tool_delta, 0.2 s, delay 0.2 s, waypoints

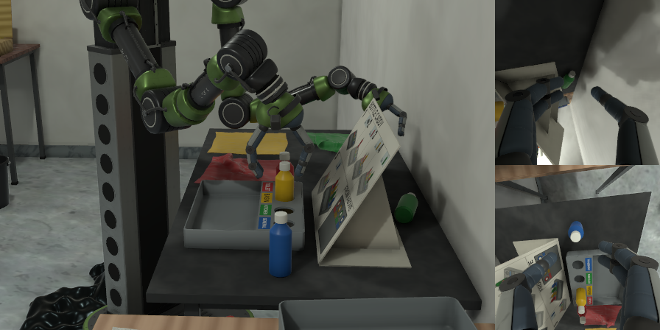R 61 425 1249, 0 100 0, -100 0 5, 61, tips 0 -40 146, 12 39 147, -12 39 147. L 399 516 1814, 22 65 -73, 94 -33 0, 41, tips 0 29 146, 12 -28 146, -12 -29 146. Base. Camera 654, 0 32 95, 100 0 0

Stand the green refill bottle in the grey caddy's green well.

R500500525500500500501t500500500m500500500 L517492516500500500501t500501500i500500500m500500500 B500500500
